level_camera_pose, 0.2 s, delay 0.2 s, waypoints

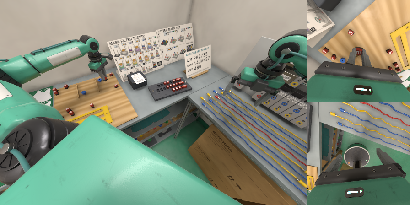R 374 330 293, 0 100 0, 87 0 -49, 110. L -337 433 571, -1 100 -1, -26 -1 -97, 19. Base. Head 29 51. Camera 562, 0 78 63, 100 0 0
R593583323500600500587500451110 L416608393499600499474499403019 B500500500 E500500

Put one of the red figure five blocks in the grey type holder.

R594583323500600500587500451110 L445608395500600499494499400000
